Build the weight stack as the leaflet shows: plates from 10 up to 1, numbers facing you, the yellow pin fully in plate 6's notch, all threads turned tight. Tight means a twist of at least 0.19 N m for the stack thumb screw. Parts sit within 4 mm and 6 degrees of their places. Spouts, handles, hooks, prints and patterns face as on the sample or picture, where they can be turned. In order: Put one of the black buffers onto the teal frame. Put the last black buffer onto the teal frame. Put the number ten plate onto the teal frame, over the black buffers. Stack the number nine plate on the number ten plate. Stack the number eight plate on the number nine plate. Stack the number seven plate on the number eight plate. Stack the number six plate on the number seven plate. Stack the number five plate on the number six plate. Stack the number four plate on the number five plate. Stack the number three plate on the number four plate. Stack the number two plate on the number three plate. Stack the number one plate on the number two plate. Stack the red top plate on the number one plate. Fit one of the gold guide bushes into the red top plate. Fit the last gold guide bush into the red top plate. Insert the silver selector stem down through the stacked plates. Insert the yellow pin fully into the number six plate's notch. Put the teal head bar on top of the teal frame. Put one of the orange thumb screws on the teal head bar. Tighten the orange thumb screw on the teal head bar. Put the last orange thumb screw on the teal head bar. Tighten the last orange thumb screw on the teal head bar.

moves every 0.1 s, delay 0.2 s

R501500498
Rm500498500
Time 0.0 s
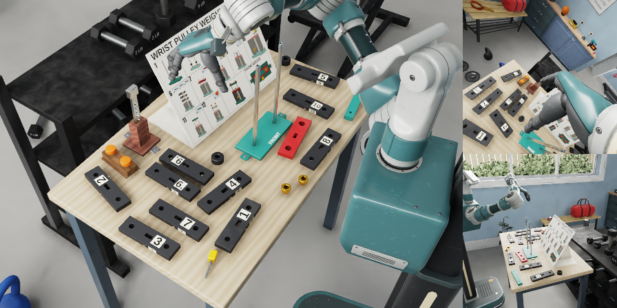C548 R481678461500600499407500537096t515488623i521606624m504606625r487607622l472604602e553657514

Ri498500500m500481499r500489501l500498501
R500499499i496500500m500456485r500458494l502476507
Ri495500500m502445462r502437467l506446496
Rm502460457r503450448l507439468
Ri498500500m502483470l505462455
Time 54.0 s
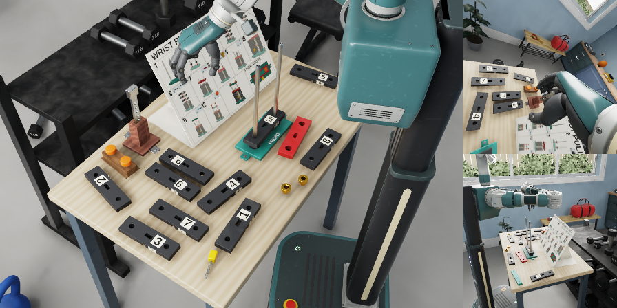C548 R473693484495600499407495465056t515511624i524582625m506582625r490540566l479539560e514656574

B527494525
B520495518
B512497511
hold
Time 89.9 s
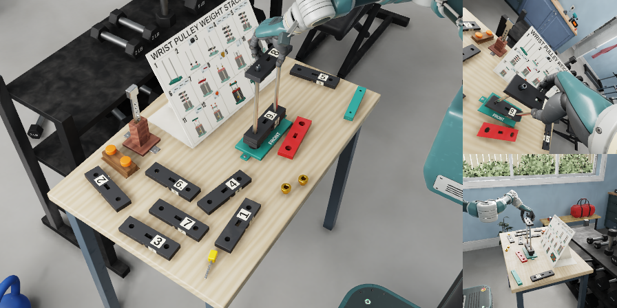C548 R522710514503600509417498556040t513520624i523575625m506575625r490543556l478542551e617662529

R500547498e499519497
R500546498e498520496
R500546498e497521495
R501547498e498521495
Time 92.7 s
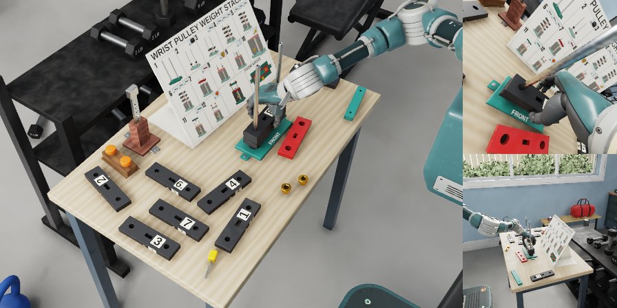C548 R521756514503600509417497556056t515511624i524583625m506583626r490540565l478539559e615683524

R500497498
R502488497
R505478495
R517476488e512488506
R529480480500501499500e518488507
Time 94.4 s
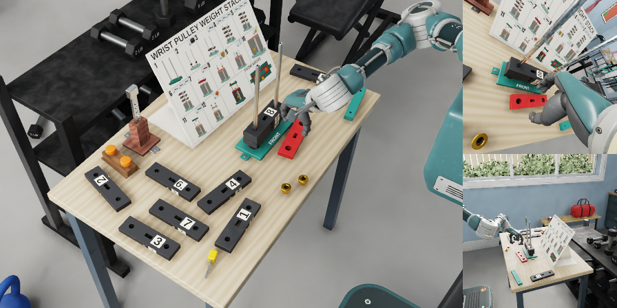C548 R542747499506600507445498583056t515511624i524583625m506582626r490540566l479539560e618686524

B500502500
B500509500
R500499498 B500520500
B501532500
B501543500
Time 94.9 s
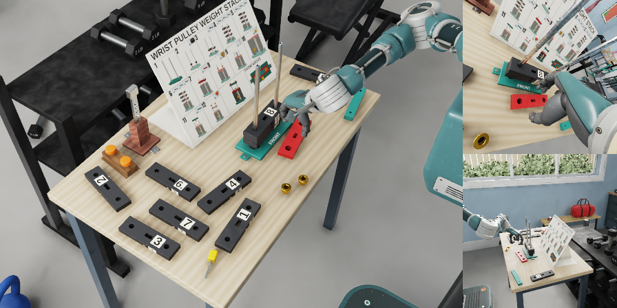C548 R540747496506600507445498583056t515511624i524583625m506583626r490540566l479539560e616686521

B501552500
B500558501
B500563501
B500567500
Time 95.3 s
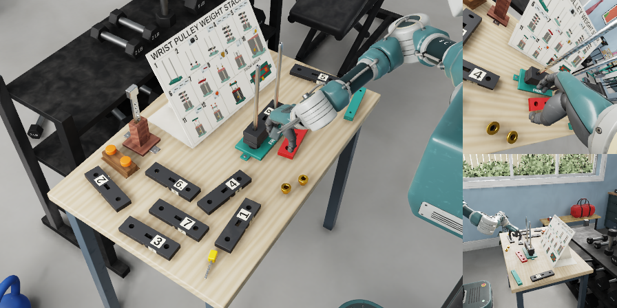C548 R527747479506600507445498583056t515511624i524583625m506583626r490540566l479539560e604686504

B501569500
B501569500
B500567501
B500564500
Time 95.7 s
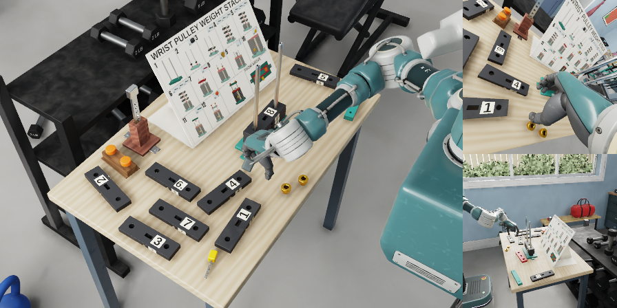C548 R509747452506600507445498583056t515511624i524583625m506583626r490540566l479539560e587686481

B500559500
B501552500
B500544500
B500534500
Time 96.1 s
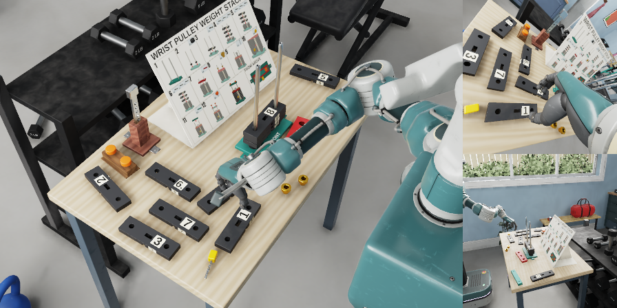C548 R496747434506600507445498583056t515511624i524583625m506582626r490540566l479539560e573686460

B500524500
B500513500
hold
hold
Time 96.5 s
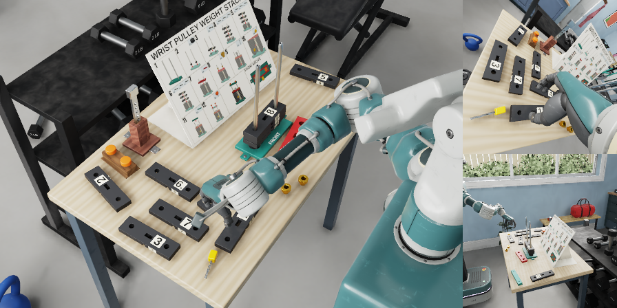C548 R490747425506600507445498583056t515511624i524583625m506582626r490540566l479539560e567686451

hold
hold
hold
hold
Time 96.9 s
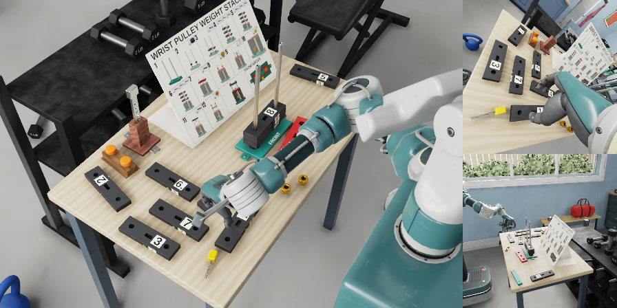C548 R491747426506600507445498583056t515511624i524583625m506583626r490540566l479539560e567686451

hold
hold
R503495514500505500500
R506491530500511500500
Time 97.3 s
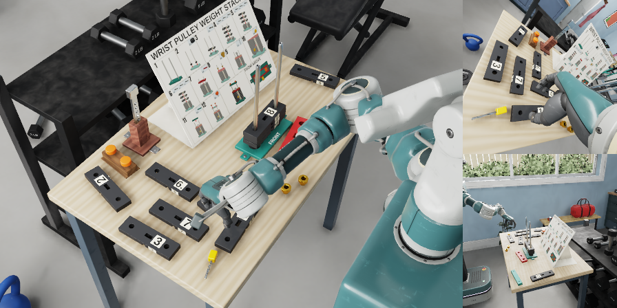C548 R490747425506600507445498583056t515511624i524582625m506582626r490540566l479539560e567686451

R507489542500516500500
R507490544500519500500
R504492541500519500500e504492503
R501495535500519500500e498494502
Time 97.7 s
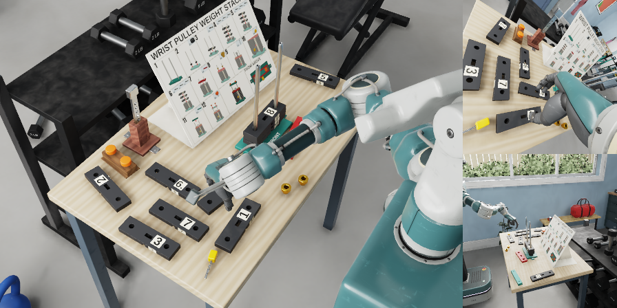C548 R493743443507600505467498594056t515511624i524582625m506582626r490540566l479539560e572683453

R497498527501519500500
R493501519501519500500
R488504510500519500500
R485506504500520500500
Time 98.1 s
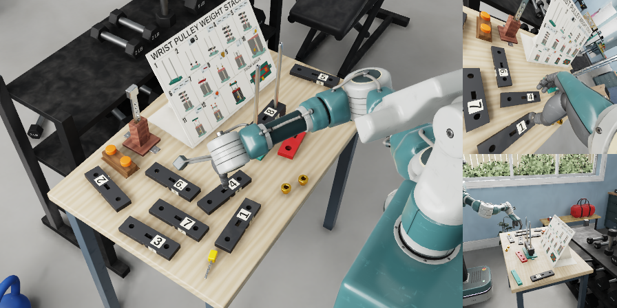C548 R492743453508600503490498599056t515511624i524582625m506582626r490540566l479539560e569682452

R481508497501519500500
R477510492501519500500
R473512485500519500500
R470514480500519500500e455511475
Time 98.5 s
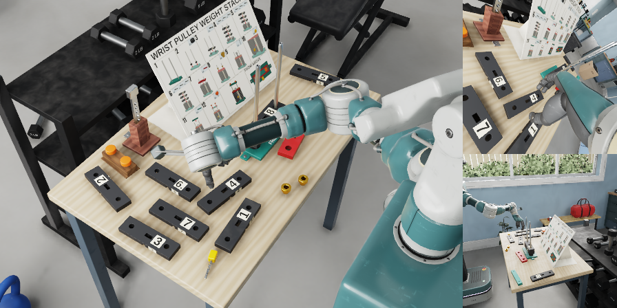C548 R484746453509600500518498598056t515511624i524582625m506582626r490540566l479539560e555687447

R467515475501519500500e453510469
R466515473501519501500e452510464
R470514474500516501500
R477510479500512500500
